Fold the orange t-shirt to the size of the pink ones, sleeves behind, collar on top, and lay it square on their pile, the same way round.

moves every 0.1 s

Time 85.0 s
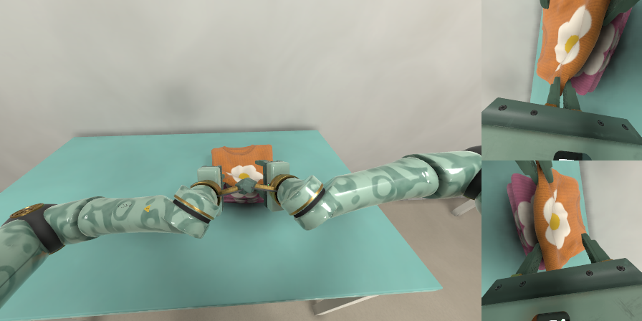C541 R511588332470554579496417556074e599546294 L485590330512555583504583444007e407573282 E497541

hold
R500500503
R500500507
R500501509
R500501508500500501488
R500502504
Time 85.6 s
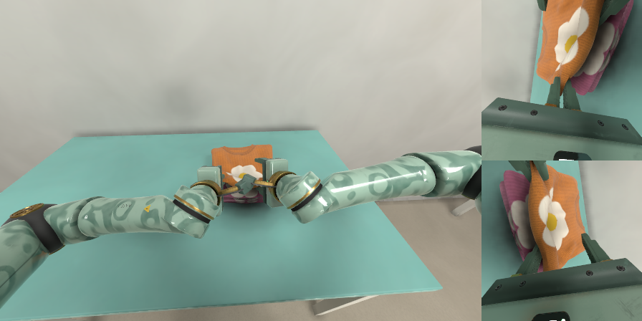C541 R511589335470554579496417556070e599546294 L485590330512555583504583444007e407573282 E497541

R500503500500500500480
R500503497
R500503496500500500488
R500504496
R500504497500500500488
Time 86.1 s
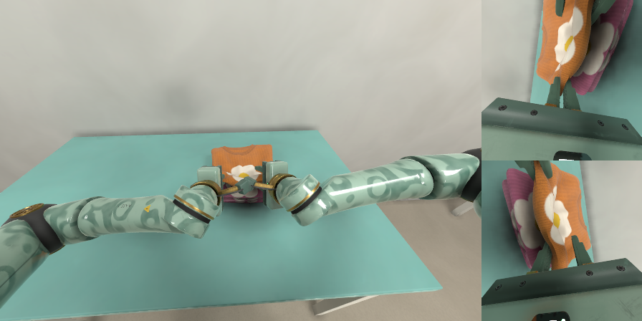C541 R511591334470554578496417556038e599548293 L485590330512555583504583444007e407573282 E497541

R500504497
R500504496500500500490
R500504496
R500503497500500500492
R500502497500500500492
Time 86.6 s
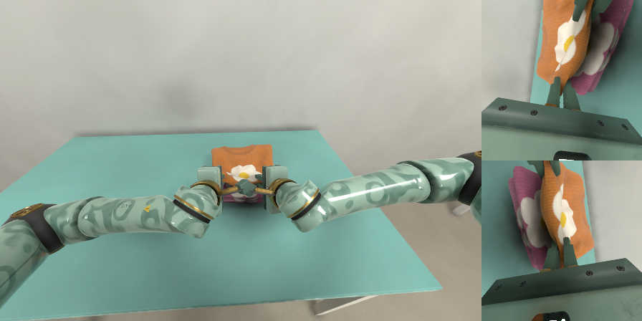C541 R511593333470554578496417556009e599550293 L485590330512555583504583444007e407573282 E497541

R500502498500500500495
R500501499500500500495
R500500499
hold
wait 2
R500498501 L500497501500500500520
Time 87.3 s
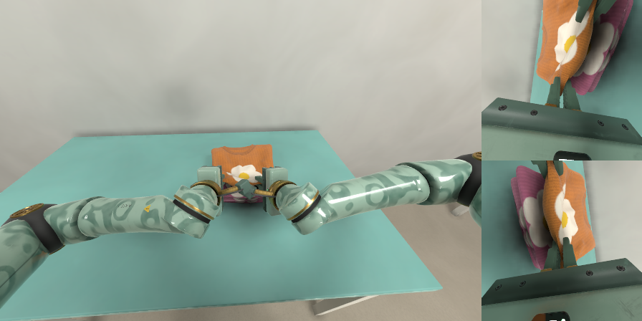C541 R511594332470555578496417556007e599550293 L485590330512555583504583444007e407573282 E497541

R500497501 L500494503500500500540
R500496502 L500493504500500500539e500492503
R500496502 L499494503500500500531
R500497501 L499496500
R500498500 L500498498
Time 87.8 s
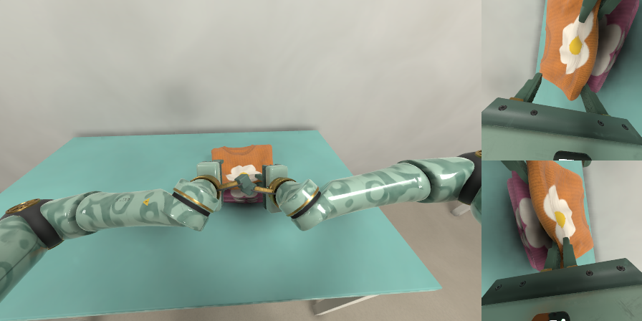C541 R511592333470555578496417556007e599549293 L485588332512555583504583444074e407570283 E497541

R500498501 L501500496
L503501495
L507502497500501499500
R500499499 L511501499500503498500
L513500500500503498500
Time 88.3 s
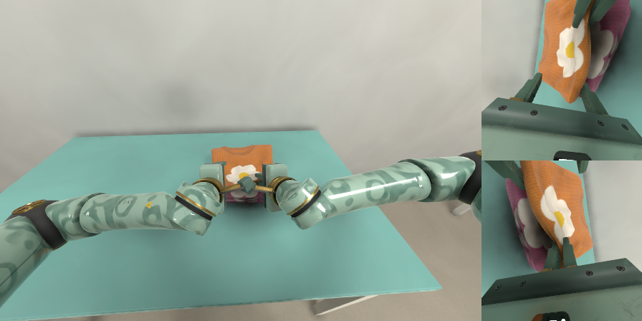C541 R511592334470555578496417556007e599549293 L487589330513555582504583444074e408571283 E497541

L514499500500503499500
L512500500500502499500
L510499500501502499500
L506499499
L502499499
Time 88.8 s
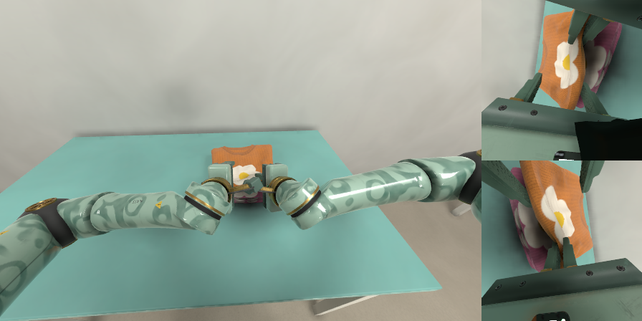C541 R511592334470555578496417556007e599549293 L493588331518554582504583444074e412572285 E497541

hold
hold
L499500504
L499500508
L499500510
L499501509500500500488
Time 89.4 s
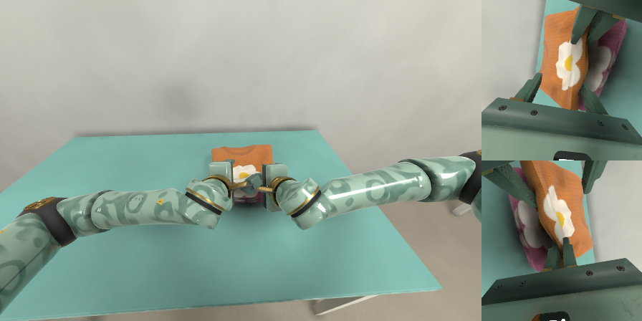C541 R511592334470555578496417556007e599549293 L493589333518554582504583444074e411571285 E497541

L500501504
L500502500500500500480
L500503497
L500503497500500500488
L500502497
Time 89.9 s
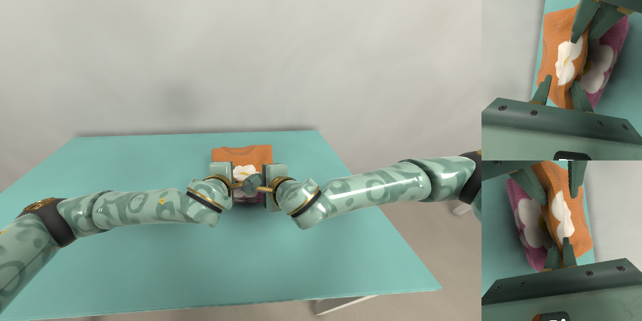C541 R511592334470555578496417556007e599549293 L493590334518554582504583444038e411572285 E497541

L500502498500500500488
L500502498
L500503497500500499490
L501502497
L500502498500500500492
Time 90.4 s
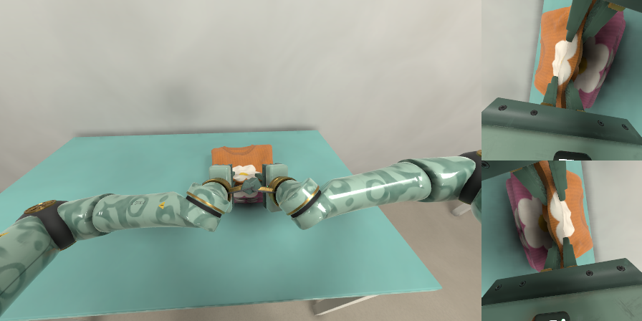C541 R511592334470555578496417556007e599549293 L493592333518554582504583444016e411573284 E497541

L500502498500500500492
L500502498
hold
hold
hold
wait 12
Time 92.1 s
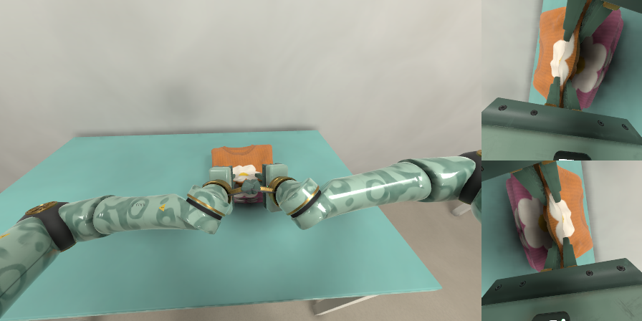C541 R511592334470555578496417556007e599549293 L493593332518554582504583444008e411573284 E497541

R500496502 L500496501499500500500
R500493504499500500500 L500493504
R500490506498500500500e500487501 L500490506498500500500
R500489507497500500500 L499489507497500500500
R499487509497500499500 L499486509497500500500e500486507
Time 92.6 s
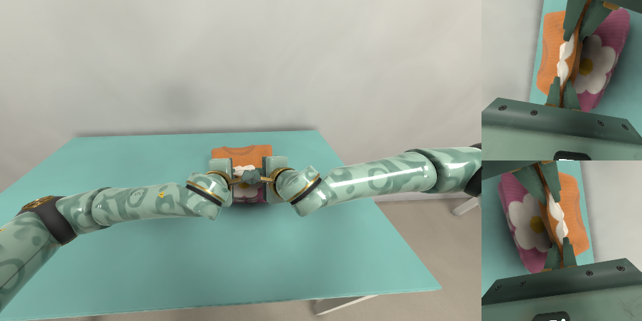C541 R511588337470557577496419559007e599545294 L493588335518557580504581441008e411571285 E497541

R499485510497500499500 L499484511497500500500e501485507
R499483512496500500500 L500483512496500500500e502485507
R500481513496500500500 L499482513496500500500e502485506
R500481515496500500500 L499481514496500499500e502484506
R499480516495500500500 L499479516496500499500
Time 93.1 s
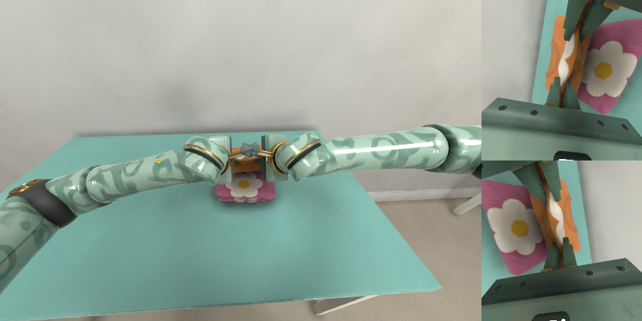C541 R511580343471562573496423564007e598537294 L492580342519562576505577436008e412562289 E497541

R499479517495499500500 L499479517495500500500
R499478518495499500500 L499478518495500500500
R499478519496500499500 L499478519495500499500
R499478520495500499500 L499477520495500499500
R499478521495500500500 L499478521496500499500
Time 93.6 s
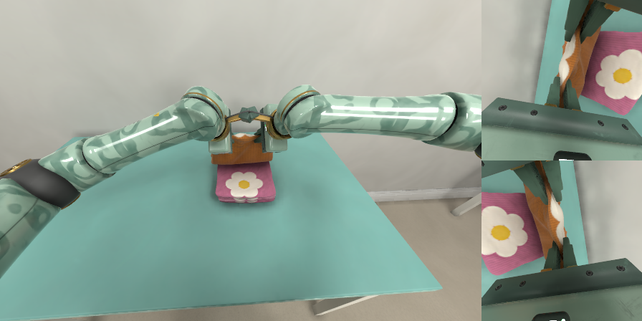C541 R510567354471569566495430571007e596529295 L492568353519569569505570429008e416553292 E497541

R499479522495500500500 L499479521496500500500
R499480523495499501500 L499479522495501499500
R499480523496499501500 L499480523495501499500
R499482522496499501500 L499482522496501498500
R499482522496498502500 L499482522496501498500
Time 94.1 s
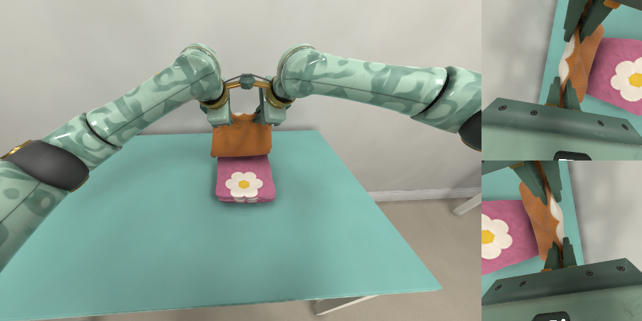C541 R509557366468574559494436577007e589525297 L491558365522575563505563423008e422545294 E497541

R498483521496498503500 L499482521496501498500
R498484520496498503500 L500483520497501498500
R499485519496498503500 L499484518497502497500
R498486517496497503500 L499486517497502496500
R498487516496497504500 L500486516497503495500
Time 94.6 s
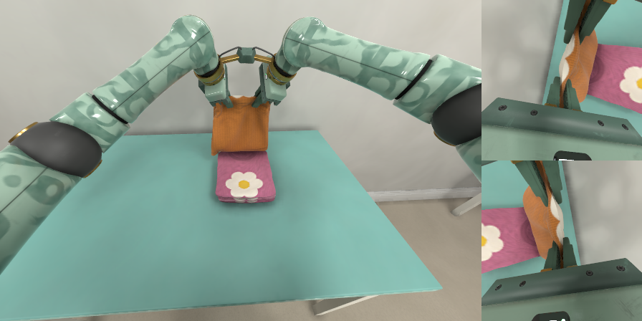C541 R508550376462577552494442581007e581524299 L491550375527577557506558419008e430538296 E497541

R498488515497497505500 L501488514498503495500
R498489513498497506500 L501489513499503495500
R498491511498496506500 L501491511499503495500
R498493509498496506500 L501492509499503495500
R498494507499496506500 L501494507500503495500
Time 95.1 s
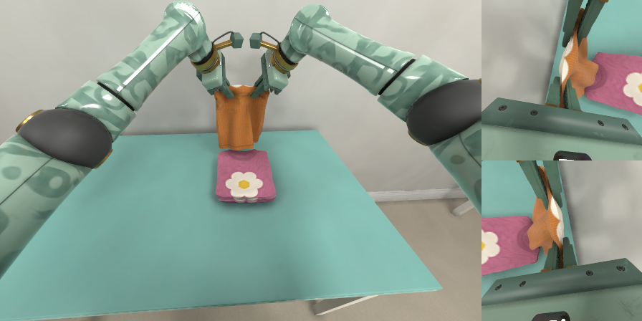C541 R507545383450574545494446584007e574525301 L492545382538576552506554416008e437533296 E497541

hold
R499498501
L500499499
R500499499
hold
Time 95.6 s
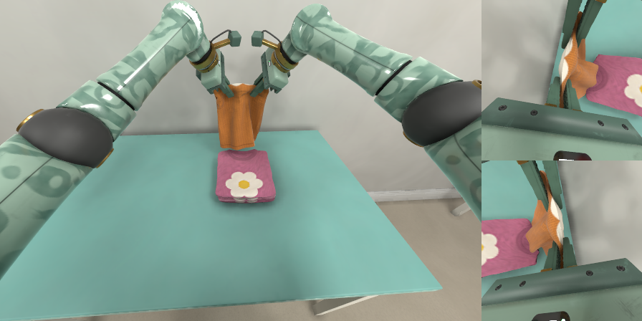C541 R507544384448573544494445583007e573526302 L492545383540575552506555416008e438533296 E497541

hold
hold
hold
hold
hold
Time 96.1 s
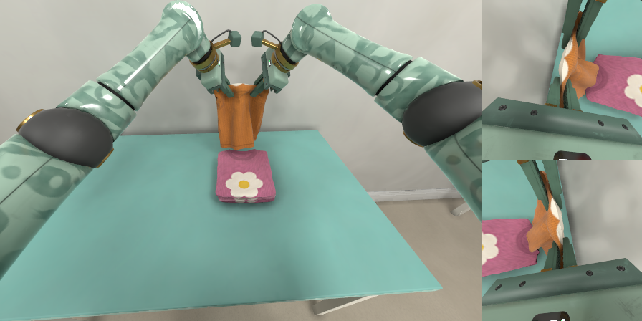C541 R507544384448573544494445583007e573526302 L492545383540575552506555417008e438533296 E497541

hold
hold
hold
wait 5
R500499500500501499500 L500499500500500501500
R501499501 L499499502500499502500
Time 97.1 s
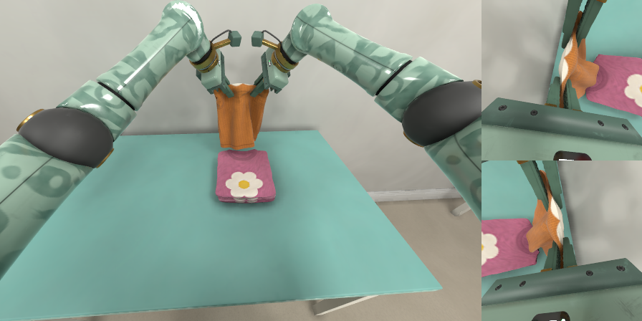C541 R507544384449573544494445584007e573526302 L492545383540575552506555417008e438533296 E497541

R501500502501502497500 L499499503500498503500
R501501503501502496500 L499500503501498503500
R500501504501502496500 L498500503501497504500
R500501504501503496500 L498501504501497504500
R501500504502503496500 L499501504501497504500
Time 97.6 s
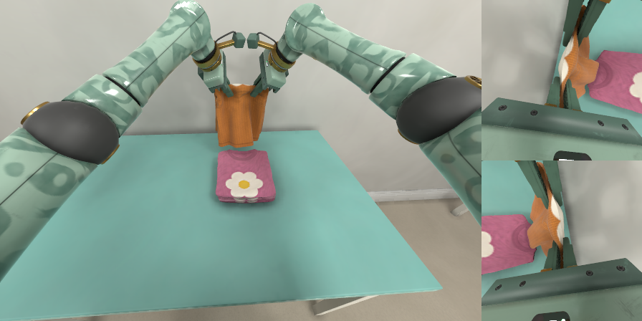C541 R507545387455576548494444583007e570525302 L491545385533577555506556417008e442530296 E497541

R501500503502503496500 L499501503501498504500
R501501502501502497500 L499500502501498503500
R501500502501501498500 L499499502501498502500
hold
hold
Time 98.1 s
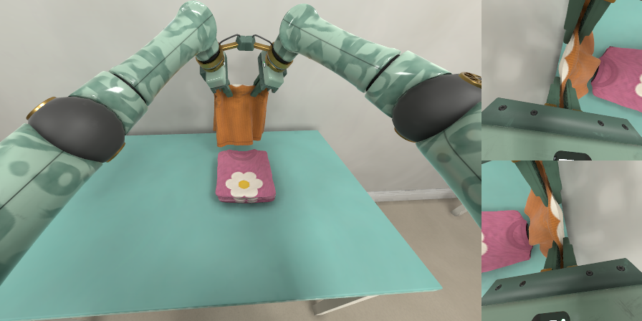C541 R508546388460576551494443582007e568524302 L490546387527578557506557418008e445529295 E497541

hold
hold
hold
hold
hold
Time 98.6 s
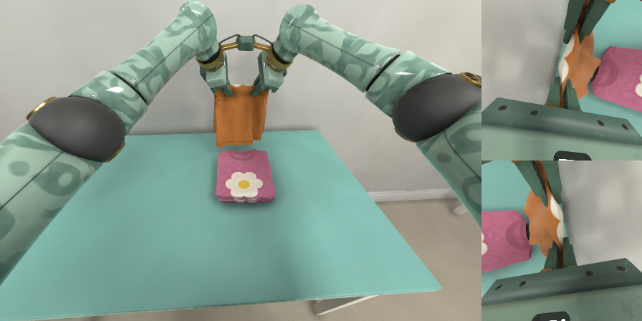C541 R507546388460576551494442582007e568524302 L490546387527578557506557418008e445529295 E497541

hold
hold
hold
hold
hold
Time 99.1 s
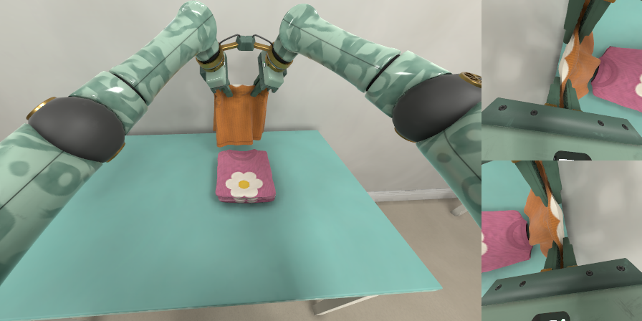C541 R507546388460576551494442582007e568524302 L490546387527578557506557418008e445529295 E497541

R500502500500500502500 L501502501501503498500
R500506501501500503500 L502505502502505496500
R500508502502500503500e508505500 L502508503503506494500
R499508501503499503500e510505500 L502509502503505494500
R499508498503498502500 L502508499503503496500
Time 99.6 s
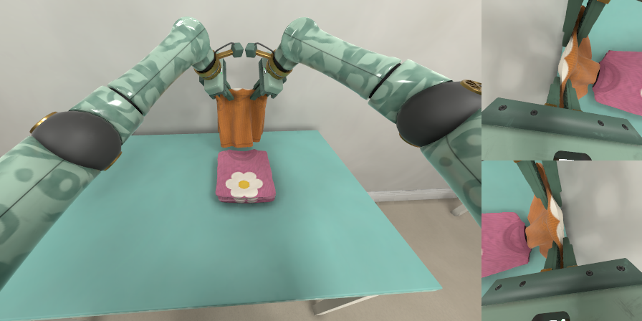C541 R507549389457573553496440580007e571526302 L491549388537573557504560420008e440534296 E497541

R500509496502498502500 L501508496502502498500
R500506491502499501500 L501506491502501499500
R500504484502500501500 L501505485503500499500
R501502479502500500500 L501503480503500500500
R501503477502500500500 L501503477502500500500
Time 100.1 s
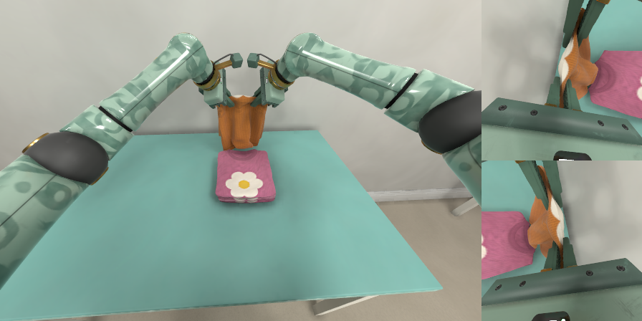C541 R508552382455570556496436577007e580529301 L492553382539570560504564423008e431543296 E497541

R501503474502500500500 L501503474502500500500
R501504471502499500500 L501505471502500500500
R501505469502499500500e523497490 L501505469502501500500
R502507468502500500500 L502507468502501500500
R501509467503500500500 L502510467503500501500
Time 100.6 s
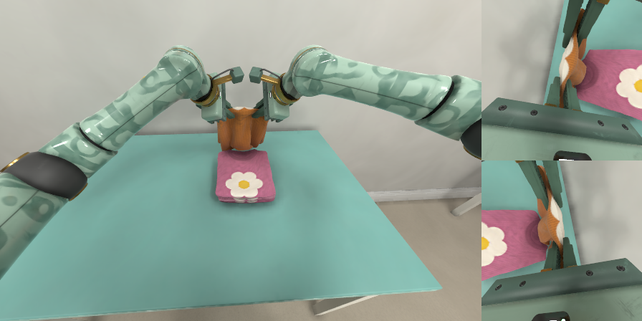C541 R508555369455567558496433574007e593528296 L493556368539567563504567426008e419550293 E497541

R501512466504500500500 L502513466504500501500
R502515465504500501500 L502516466504500500500
R502518465504499501500 L502518466504500500500
R501522466504499500500 L502522467504500501500
R501523469505500500500 L502524469505500501500
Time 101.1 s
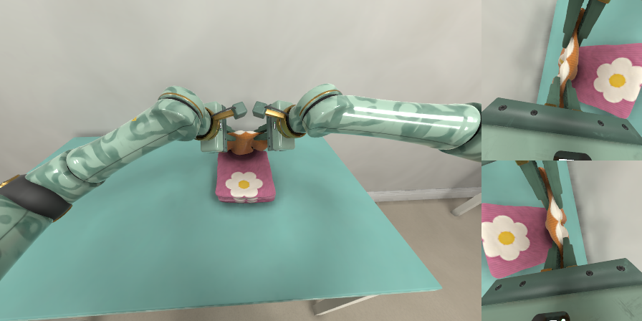C541 R509564351454562563496428569007e603533291 L493565350539562568504573431008e410559289 E497541

R501527472505500500500 L501527471505500500500
R501528475504500500500 L501527475504500500500
R501527478503500500500 L502527478503500501500
R500523482503500500500 L501523483503500501500
R500514489 L500514490
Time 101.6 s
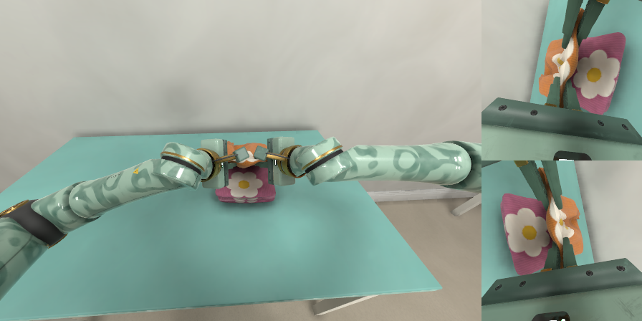C541 R510580338454557568497423563007e607543289 L494580337538557573504578437008e406570283 E497541

L500505496
hold
hold
hold
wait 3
R500506495502500500500 L500507495501500500500
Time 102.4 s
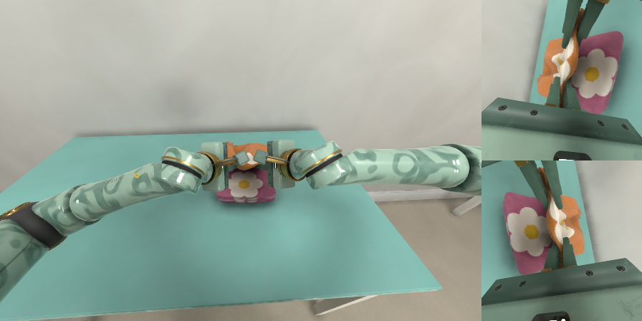C541 R510580338454557568497423563007e607544289 L494580337538557573503578437008e406571282 E497541

R501514490503500500500e502509498 L501514491502500500500
R501518488504500500500 L501518489503500500500
R500517489504500500500 L501518489504500500500
R500518490503500500500 L500518490504500500500
R500518490503500500500 L500518490503500500500
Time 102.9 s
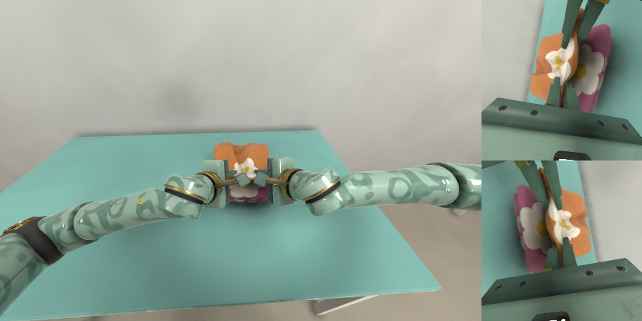C541 R510589333454553571497419559007e607551287 L495589332538553576504581441008e405578278 E497541

R501515492503500501500 L500516491503500500500
R501513493503500500500 L500513493
R500509494 L500509495501501500500e498502497
R499506496 L500505497
R500503498 L500502498
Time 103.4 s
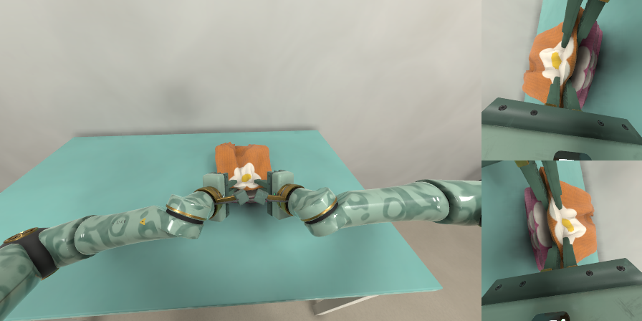C541 R510595330454551573497417556007e607557286 L495595329538551577503583444008e403582275 E497541

hold
hold
hold
hold
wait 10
R500499499500502499500 L500500499500497502500
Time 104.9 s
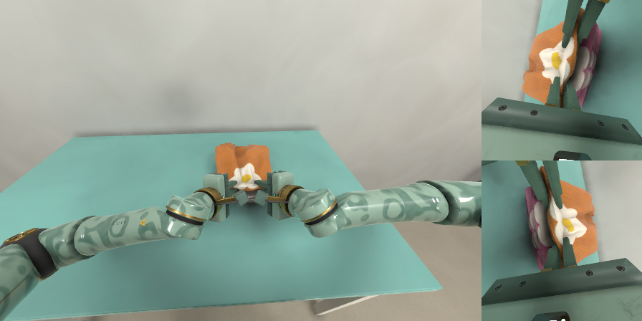C541 R511595330454551573497417556007e608558286 L495596329538551577503583444008e403582274 E497541

R501499499500504497500 L499500499500495504500
R502500499500506496500 L499500499500494504500
R502500499500506496500 L498500499500494504500
R502499499500506496500 L498499498500494504500
R502499499500506496500 L498499498500494504500
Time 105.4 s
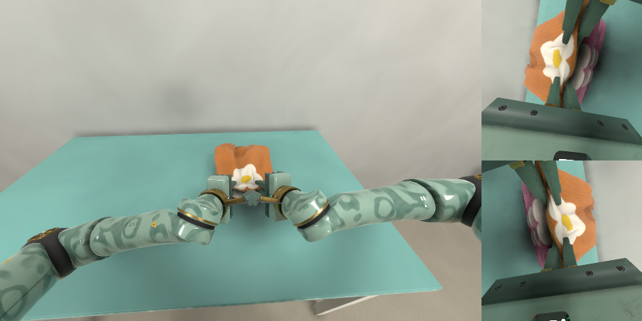C541 R511595329465553577497417556007e603559289 L494596328525553581503583444008e409584276 E497541

R501499499500505496500 L498499499500495503500
R501499499500504497500 L499499499500496503500
R501499499500503498500
hold
hold
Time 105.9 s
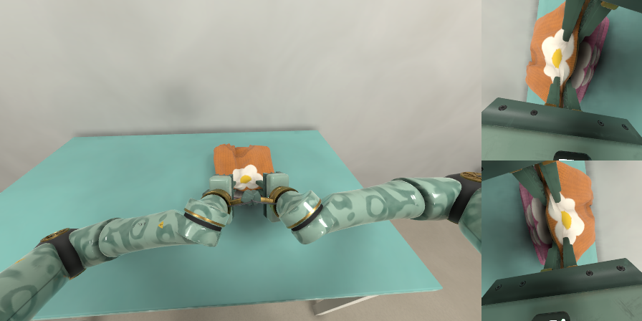C541 R512595329472555579497417556007e600560291 L493596328520554582503583444008e413586276 E497541

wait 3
R500496503501500500519 L500496502500500500517
R500492505500500500540 L500492505500500500539
R500489506500500500535 L500490505
R499491505499500500515e500490503 L499494504498500500510
R500490500498500500500 L500492500498500500500
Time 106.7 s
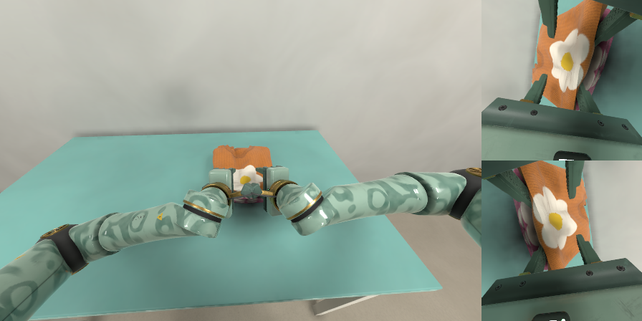C541 R512591331471555579497417556056e600557291 L493592330520554581503583444055e414584278 E497541

R500493492496500500500 L500494493496500500500
R502495486494500500500 L500495487494500499500
R503498484492500500500 L499497484491500499500e504499501
R505496483489500500500 L497496482489500500500e504498503
R507492483486500499500 L494492482487500500500e504495505
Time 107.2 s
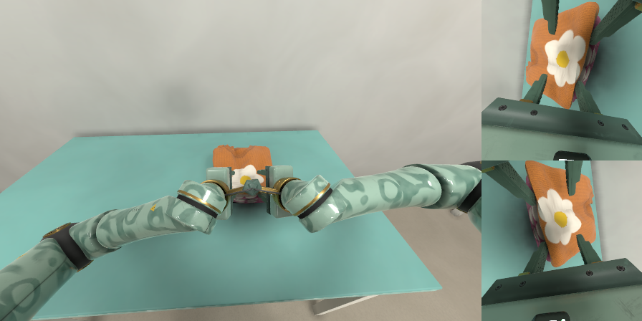C541 R513589325471564571497425566056e601552292 L493590324520565574503575434055e415584279 E497541

R511485485484500499500 L490485484484499499500e501487509
R516477489482500499500 L486477488482499499500e495473515
R522470496481501499500 L480469494481500499500
R525465503481500499500 L475464501481500499500
R526465510482500499500 L472464507482499499500
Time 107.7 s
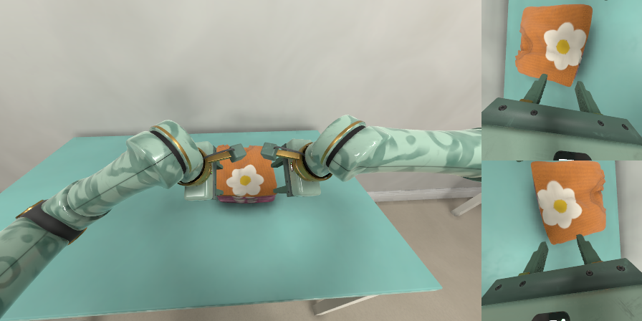C541 R521579321473582550496447585056e609537287 L485579319522582553504553415055e410569285 E497541

R524469513485500499500 L473468510485499499500
R515481509491500500500 L483480508491500499500
R505492503 L494492503
R501499500
hold
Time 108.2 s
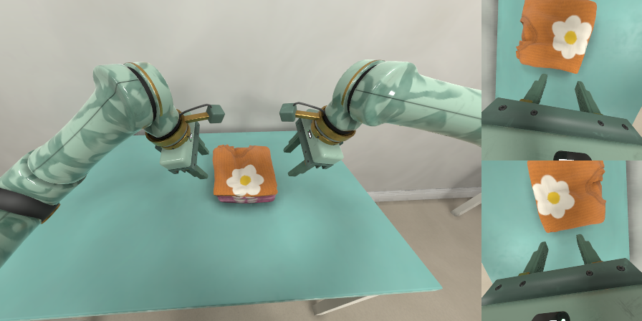C541 R529568325473590534495463593056e612532284 L477568322523590537505537407055e405558287 E497541

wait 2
R500500500
L500501500
R500500500
hold
L500499499
hold
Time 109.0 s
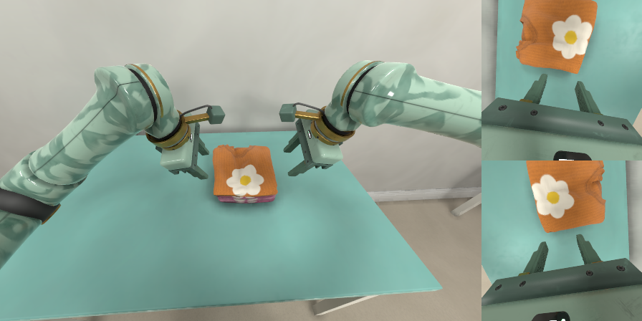C541 R529568325474590535495463593056e612532284 L477569322522590538505537407055e405558286 E497541

R502501502499500499500 L498501502499500501500e502503500
R504503508498500499500 L495503508497500501500
R506506514496501499500 L492505513496499501503
R507508518495501498500 L490507516496499501500
R507510520494501497503 L489509518495499501500
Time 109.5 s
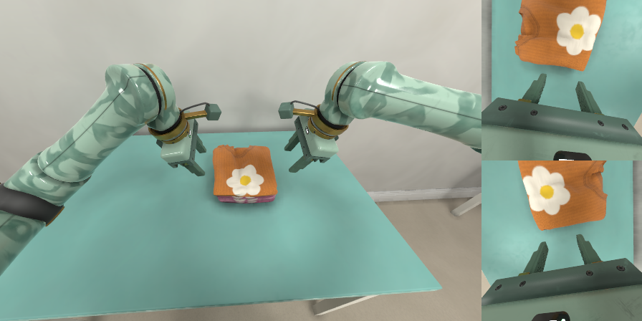C541 R532571332476593529495469595056e610533286 L473572328521592532505532405058e406560286 E497541

R508511522494501497500 L488511520494499502500
R508514523494501497500 L488512522493500502500
R507515525494501497500 L489513523493500503500e511505504
R505516525493500497500 L491515524493499503500
R503517525493500497500 L493517524493499503500
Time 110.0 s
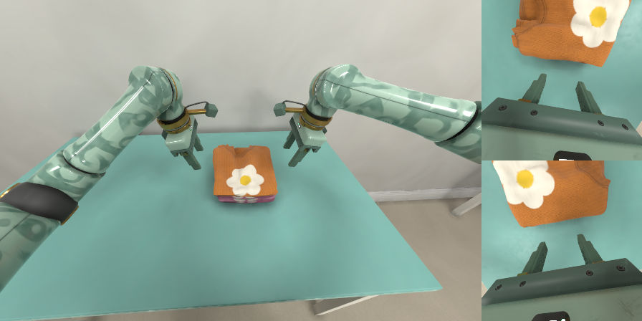C541 R535579345482597517494482598059e603536291 L468579340516597519505519402058e410562288 E497541

R502519524493501496500 L494517524494499503500
R501519523494501496500 L496516522494499503500
R500520522494501496500 L498517521494499503500
R499520521495500496500 L499517521494500503500
R499519518496500496500 L499517519495500503500
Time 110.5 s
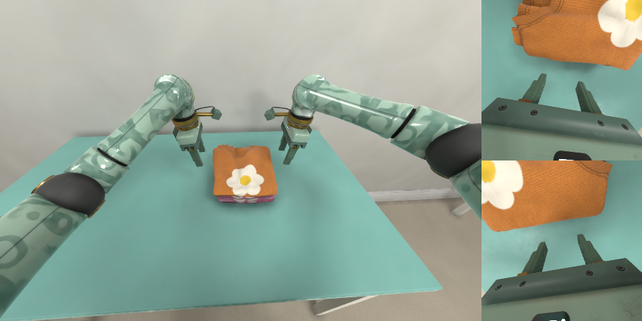C541 R535590357489599505494494600059e590540298 L466589352511599507505506400058e422561292 E497541

R499518516496500497500 L499517516495500503500
R500516514496500497500 L499515513496500503500
R500514512497501497500 L499513512497500503500
R500510508 L499509508
R500504504500500499500 L500503503500499501500
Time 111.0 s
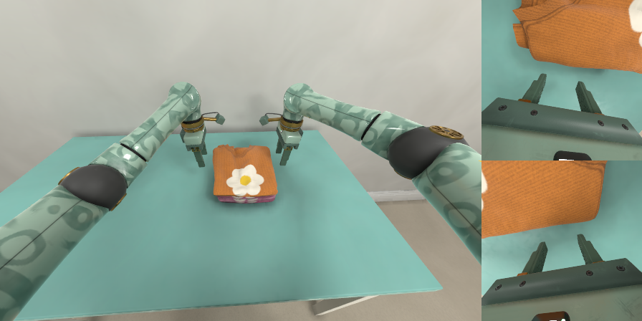C541 R535597363493600499495500600059e578543302 L465596358507600500505500400058e432558294 E497541

hold
hold
hold
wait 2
R500498499
hold
